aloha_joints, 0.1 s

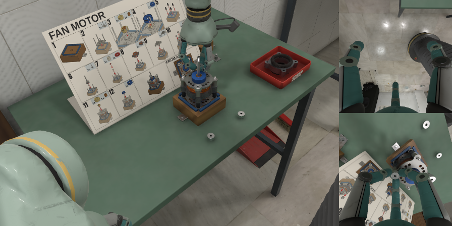R joints 103 41 -107 75 -110 102 98, 586 -315 124, 0 0 -100, 15 99 0, 16, tips 0 -18 145, 13 8 146, -12 8 145. L joints 115 43 -104 85 -111 116 -89, 539 290 231, 0 0 -100, 0 -100 0, 142, tips 0 82 147, 71 -41 147, -71 -41 147. Torso joints 342. Base. Camera 377 362 676, 29 -63 -72, -93 -35 -7
[2.002, 0.754, -1.818, 1.478, -1.945, 2.027, -1.549, 1.00, 0.000, 0.082, 0.147, 0.071, -0.041, 0.147, -0.071, -0.041, 0.147, 1.793, 0.719, -1.859, 1.302, -1.925, 1.781, 1.718, 0.12, 0.000, -0.018, 0.145, 0.013, 0.008, 0.146, -0.012, 0.008, 0.145, 0.342, 0.000, 0.000, 0.000]

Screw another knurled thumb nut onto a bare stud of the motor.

[2.002, 0.754, -1.818, 1.478, -1.945, 2.027, -1.550, 1.00, 0.000, 0.082, 0.147, 0.071, -0.041, 0.147, -0.071, -0.041, 0.147, 1.809, 0.718, -1.862, 1.303, -1.922, 1.797, 1.711, 0.12, 0.000, -0.019, 0.145, 0.013, 0.008, 0.146, -0.013, 0.008, 0.145, 0.342, 0.000, 0.000, 0.000]
